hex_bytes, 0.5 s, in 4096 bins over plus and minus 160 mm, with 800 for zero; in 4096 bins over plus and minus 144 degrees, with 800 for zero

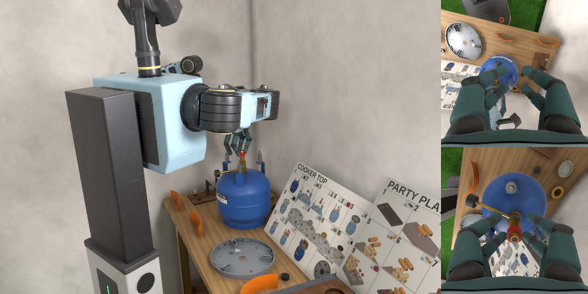R 45 473 1396, 0 100 0, 69 -1 73, 38, tips 19 -27 131, 19 27 131, -19 20 130, -19 -20 130. L -113 350 1384, -1 100 -1, -52 0 86, 23, tips 19 19 131, 19 -19 131, -19 -19 131, -19 19 131. Base. Camera 1466, -2 31 95, 100 5 0

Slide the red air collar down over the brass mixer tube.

8068078F6800800800A9F800800800800800800800800800800800800800800800800800800CBA800800800800800800800800800800800800800800800
